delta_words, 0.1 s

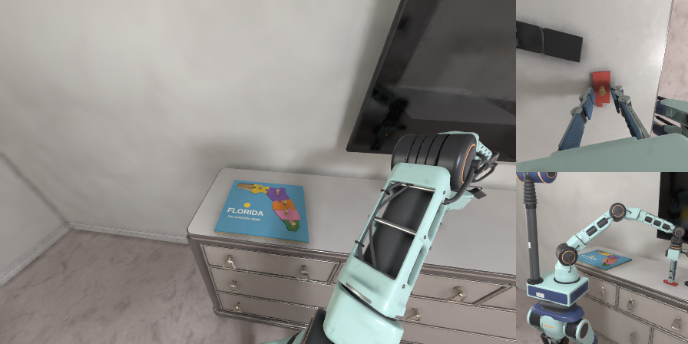R 601 525 416, 0 100 0, 5 0 -100, 36. Base. Camera 563, 0 57 82, 100 0 0

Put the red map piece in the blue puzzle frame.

R right 0 close 36 B500500500
